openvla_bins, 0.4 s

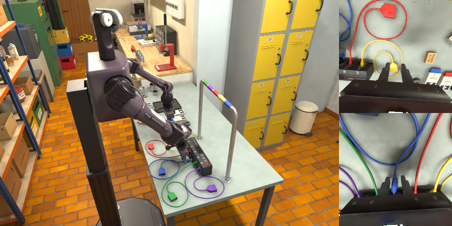R 96 310 1552, 17 81 56, -30 -50 81, 30. L 3 75 1701, 10 83 54, -30 -50 81, 30. Base. Camera 1873, -3 -85 -53

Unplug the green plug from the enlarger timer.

145 106 100 128 128 128 70 128 128 128 128 128 128 70 128 128 128
